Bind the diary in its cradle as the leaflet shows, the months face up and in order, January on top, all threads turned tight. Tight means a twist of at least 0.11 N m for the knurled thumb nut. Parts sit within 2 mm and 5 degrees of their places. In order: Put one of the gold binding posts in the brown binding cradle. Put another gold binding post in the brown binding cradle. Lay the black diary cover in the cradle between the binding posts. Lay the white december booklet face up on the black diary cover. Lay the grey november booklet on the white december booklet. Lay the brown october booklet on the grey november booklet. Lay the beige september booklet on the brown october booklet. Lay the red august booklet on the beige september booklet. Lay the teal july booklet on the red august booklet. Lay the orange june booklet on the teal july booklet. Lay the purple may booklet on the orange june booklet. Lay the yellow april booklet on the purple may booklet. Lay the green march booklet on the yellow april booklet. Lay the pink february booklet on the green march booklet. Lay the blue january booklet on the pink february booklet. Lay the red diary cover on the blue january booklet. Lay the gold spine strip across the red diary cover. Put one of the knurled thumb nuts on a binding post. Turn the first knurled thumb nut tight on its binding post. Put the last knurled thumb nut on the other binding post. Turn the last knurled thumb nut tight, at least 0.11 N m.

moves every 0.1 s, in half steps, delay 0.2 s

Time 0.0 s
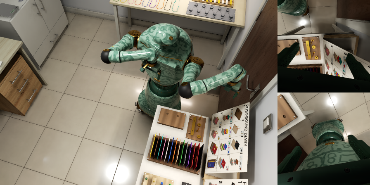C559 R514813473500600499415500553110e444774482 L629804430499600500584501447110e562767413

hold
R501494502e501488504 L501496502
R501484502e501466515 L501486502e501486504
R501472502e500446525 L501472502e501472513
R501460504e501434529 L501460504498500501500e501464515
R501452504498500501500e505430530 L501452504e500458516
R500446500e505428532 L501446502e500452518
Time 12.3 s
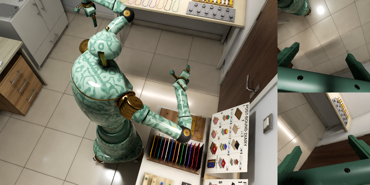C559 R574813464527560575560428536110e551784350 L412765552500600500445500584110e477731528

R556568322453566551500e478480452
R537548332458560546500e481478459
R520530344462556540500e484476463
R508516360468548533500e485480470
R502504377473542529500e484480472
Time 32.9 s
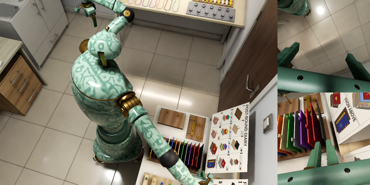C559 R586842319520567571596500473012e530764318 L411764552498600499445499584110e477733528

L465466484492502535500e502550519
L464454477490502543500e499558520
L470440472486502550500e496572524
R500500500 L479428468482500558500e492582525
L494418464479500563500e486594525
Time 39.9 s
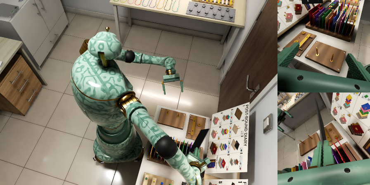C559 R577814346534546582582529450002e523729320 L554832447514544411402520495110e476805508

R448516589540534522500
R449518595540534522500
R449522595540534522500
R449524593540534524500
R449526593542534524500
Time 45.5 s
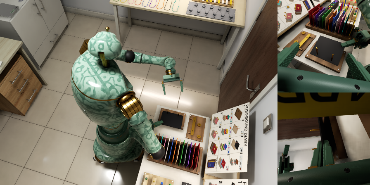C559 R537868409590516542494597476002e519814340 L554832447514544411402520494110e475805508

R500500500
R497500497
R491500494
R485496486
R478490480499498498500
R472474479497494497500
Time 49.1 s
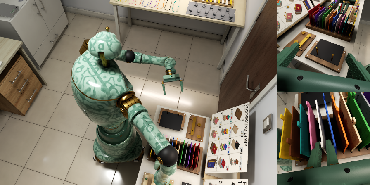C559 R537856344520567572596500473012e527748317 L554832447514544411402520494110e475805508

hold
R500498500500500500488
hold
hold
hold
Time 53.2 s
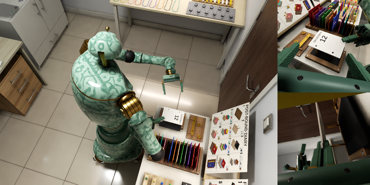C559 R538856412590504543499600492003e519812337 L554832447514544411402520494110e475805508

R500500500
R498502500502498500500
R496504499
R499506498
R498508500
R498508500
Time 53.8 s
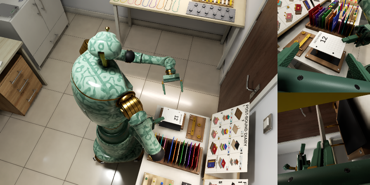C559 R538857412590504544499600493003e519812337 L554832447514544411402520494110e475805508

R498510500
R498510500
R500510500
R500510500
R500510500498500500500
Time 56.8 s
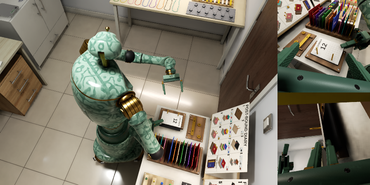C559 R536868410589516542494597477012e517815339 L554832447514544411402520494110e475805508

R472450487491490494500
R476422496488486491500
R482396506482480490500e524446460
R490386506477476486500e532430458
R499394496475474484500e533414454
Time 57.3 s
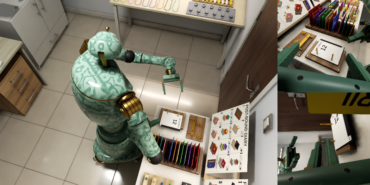C559 R530855408586515549501595468012e517809332 L554832447514544411402520494110e475805508

R511414472474470481500
R523438444472466481500
R535458420470464481500
R544474401466464480500
R547482394466464480500
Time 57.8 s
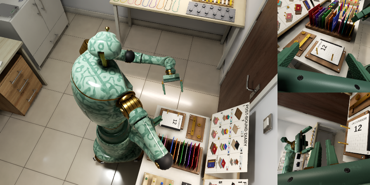C559 R532832400573519566525582449012e526782319 L554832447514544411402520494110e475805508

R548484390466464480500
R548490390464462479500
R548498392464462479500
R545512396464464479500
R540524400464464479500
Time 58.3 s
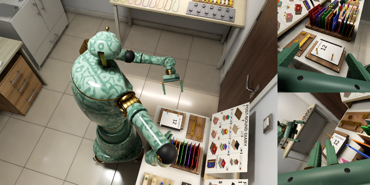C559 R546829367549534580562551441012e525738318 L554832447514544411402520494110e475805508

R539534402464462477500
R537542404464462479500
R536546408464464479500
R536548410464464479500
R532548425467468482500
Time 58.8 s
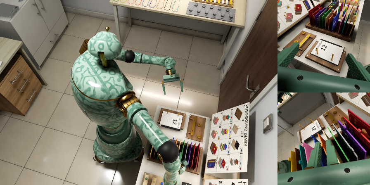C559 R556837343530552580586521454012e526738318 L554832447514544411402520494110e475805508

R527546453475476486500
R522544485484486490500
R515542514493494494500
R511538531497498497500
R510534535
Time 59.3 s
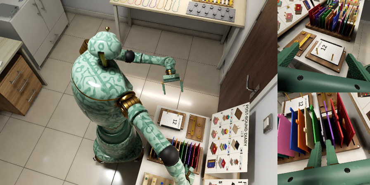C559 R564849329520566572596500472012e528749317 L554832447514544411402520494110e475805508

R505526530500500500500
R503518521
R502510511
hold
R500500502
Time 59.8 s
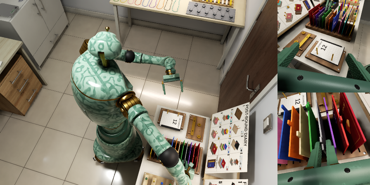C559 R566856337520567572596499473012e529755317 L554832447514544411402520494110e475805508

hold
hold
R498498500500500500488
hold
hold
hold
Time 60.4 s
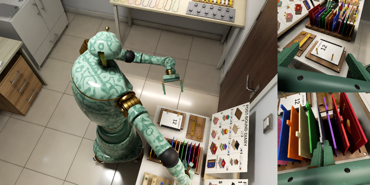C559 R566856337520567572596499473003e529755317 L554832447514544411402520494110e475805508

R500490502
R500476502
R500452500
R500424500
R500400500
R500384500
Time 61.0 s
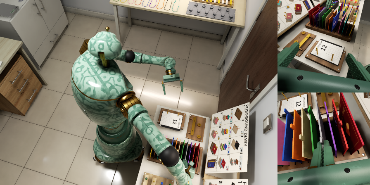C559 R566849337521567571596499473003e528745318 L554832447514544411402520494110e475805508

R497388505504502501500
R492400515509506504500
R488426526519512508500
R483456539527520515500
R477478552535528518500
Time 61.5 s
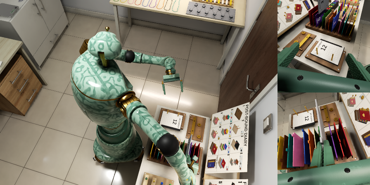C559 R565823338522566572595501470003e525725323 L554832447514544411402520495110e475805508

R474494560538532521500
R471504563540534522500
R470508567540536522500
R472508574540534522500
R473510582540534522500
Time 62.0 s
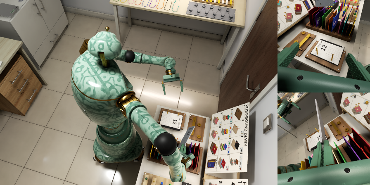C559 R558818354535543583580533450003e522726321 L554832447514544411402520495110e475805508

R474514584540534522500
R473516588540534522500
R473518590540534522500
R474520593540534522500
R473524588540534522500
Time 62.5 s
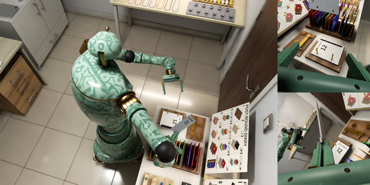C559 R551822377555520581552567447003e525743316 L554832447514544411402520494110e475805508

R474528586540534522500
R474532584538534521500
R473538580538534523500
R474550568536532521500
R474564551533528518500
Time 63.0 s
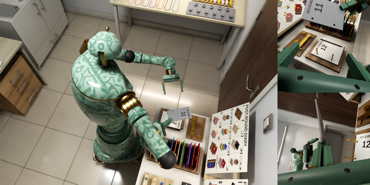C559 R545830401577506564521592466003e528781321 L554832447514544411402520494110e475805508

R473572535527522515500
R477576519522518513500e472582549
R484570507516514510500
R489556502509508506500
R494540501503504503500
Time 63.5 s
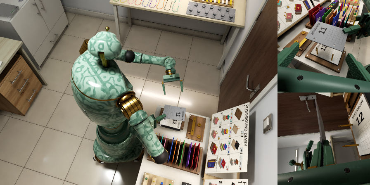C559 R539847411588503547502599488003e522806333 L554832447514544411402520494110e475805508

R498522501
R498512500
hold
hold
R500498500
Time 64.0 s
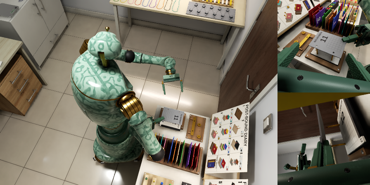C559 R538856411590504544499600493003e519812337 L554832447514544411402520494110e475805508

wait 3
R500502500
R500504500
R500506502
R500508502
R500510500
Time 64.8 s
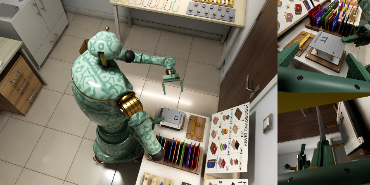C559 R538857411590504544499600493003e519812337 L554832447514544411402520494110e475805508

R498510500
R498510500
R498510500
R500510500
R500510500498500501500
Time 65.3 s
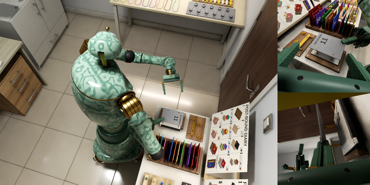C559 R538860412590504544499600493003e518814339 L554832447514544411402520494110e475805508

R500510500495500503500
R500512500493500503500
R500512500494500501500
R498512501491500502500
R498510501491500502500
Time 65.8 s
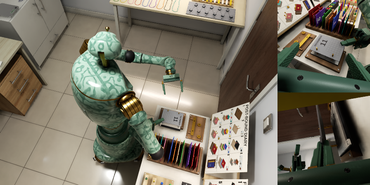C559 R538863412590507543498599489003e518815340 L554832447514544411402520494110e475805508

R500510500491500502500
R500512500491498502500
R500512500493500503500
R500508500496500501500
R500506500496500501500
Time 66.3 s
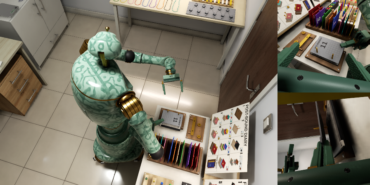C559 R538866412589512543496598482003e518815340 L554832447514544411402520494110e475805508

hold
hold
hold
R498498500500500500510
hold
hold
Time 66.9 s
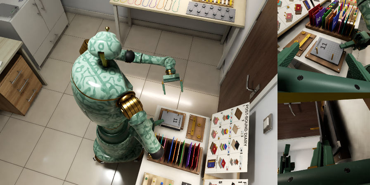C559 R538868412589514543495598479003e518815340 L554832447514544411402520494110e475805508

R500500500
R497500497
R491498494
R485496486
R478492480498498500500
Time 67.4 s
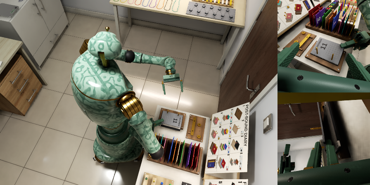C559 R538868412589514543495598479013e518815340 L554832447514544411402520494110e475805508

R474474481495494497500e498486481
R473450485491492494500e504474472
R477424495486486491500
R482400506482480490500
R486390507478476487500
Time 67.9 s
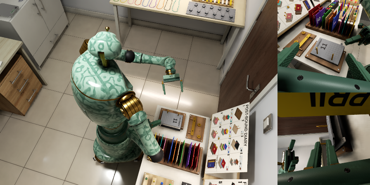C559 R531860407588514546499596473013e517812335 L554832447514544411402520494110e475805508

R486392499475474484500
R487410478474470481500
R488434456470466481500
R489456432466464480500
R489472415464462477500
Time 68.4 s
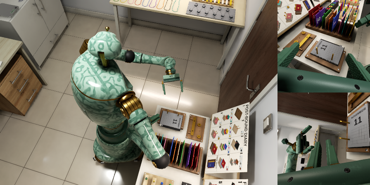C559 R527833403575517564522585451013e524785320 L554832447514544411402520494110e475805508

R489482407464462477500
R488486403464462477500
R488492403464460479500
R487500405462460479500
R486512410462462479500
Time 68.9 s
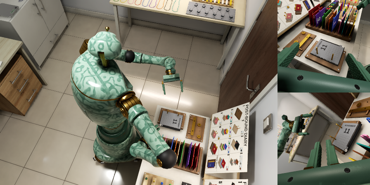C559 R524828381556528578553561441013e526756315 L554832447514544411402520494110e475805508

R485526414464462479500
R485538416464462479500
R484544418462462479500
R483546422462464479500
R485548425464466479500
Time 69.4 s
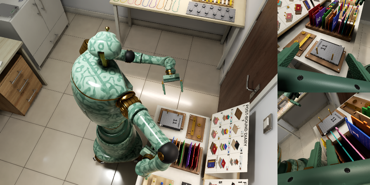C559 R520835357533548581582527450013e527741318 L554832447514544411402520494110e475805508

R489546442469470483500
R494544464476476488500
R500542492483484492500
R505540515491492496500
R508536529
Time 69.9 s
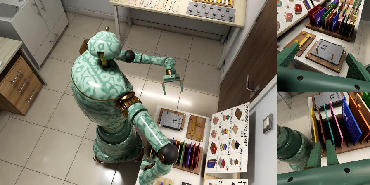C559 R517847342521565573596502471013e527743317 L554832447514544411402520494110e475805508

R509532533
R508524529
R504516519
R502508511
hold
